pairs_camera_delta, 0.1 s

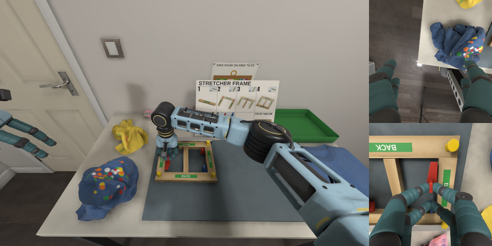R -69 138 591, -1 75 66, -100 -1 0, 0, tips 19 -7 131, 19 9 132, -19 5 130, -19 -5 130. L -417 69 335, 0 75 66, 99 -9 11, 112, tips 19 66 131, 19 -66 131, -19 -66 131, -19 66 131. Base. Camera 1357, 0 -75 -66

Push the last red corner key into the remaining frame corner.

R: position x=+0 y=+4 z=+3 rotation rx=+0.0 ry=-0.3 rz=+0.3 thumb thumb_x=+0 thumb_y=+16 thumb_z=-8 index index_x=+0 index_y=-26 index_z=-15 middle middle_x=+0 middle_y=-20 middle_z=-12 ring ring_x=+0 ring_y=+20 ring_z=-12 | L: position x=+0 y=+0 z=+0 rotation rx=+0.0 ry=+0.0 rz=+0.0
